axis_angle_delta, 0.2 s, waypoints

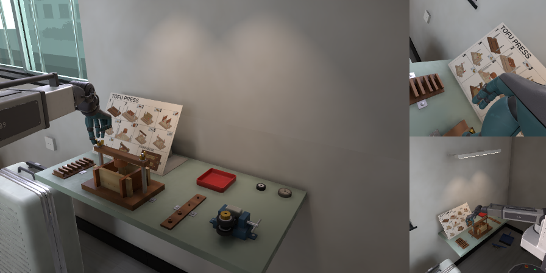R 651 367 172, 0 0 -100, 84 55 0, 47, tips 14 13 123, 24 75 123, 6 75 123, -8 32 79, -18 32 70. Base. Camera 55 -609 597, 74 57 -36, 61 -79 2

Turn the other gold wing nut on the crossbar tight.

position: 1.4 0.2 0.0; rotation: -0.04 -0.01 1.00 3.7; gripper: 3.2; thumb: 0.4 0.7 -0.1; index: 0.0 0.0 0.0; middle: 0.0 0.0 0.0; ring: 0.0 0.0 -0.1; little: 0.0 0.0 0.1
base: 0.0 0.0 0.0
